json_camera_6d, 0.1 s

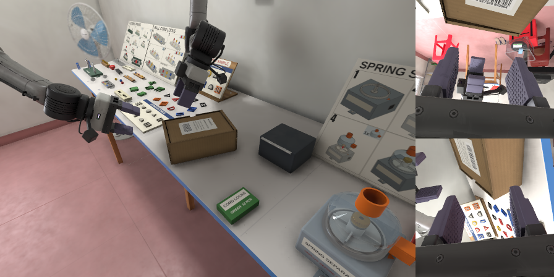R -222 -52 625, 85 24 47, -44 81 39, 57. L -75 -121 632, -44 81 40, 28 54 -79, 60. Base. Camera 446, -5 -82 -58
{"right": {"position": [-0.222, -0.052, 0.625], "rotation": [0.286, 0.540, -0.792, -0.440, 0.808, 0.392], "gripper": 0.057}, "left": {"position": [-0.075, -0.121, 0.632], "rotation": [0.853, 0.232, 0.467, 0.284, 0.543, -0.790], "gripper": 0.060}, "base": [0.000, 0.000, 0.000]}

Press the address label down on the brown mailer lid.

{"right": {"position": [-0.225, -0.056, 0.621], "rotation": [0.286, 0.540, -0.792, -0.437, 0.809, 0.394], "gripper": 0.060}, "left": {"position": [-0.075, -0.120, 0.632], "rotation": [0.853, 0.232, 0.467, 0.284, 0.544, -0.790], "gripper": 0.060}, "base": [0.000, 0.000, 0.000]}
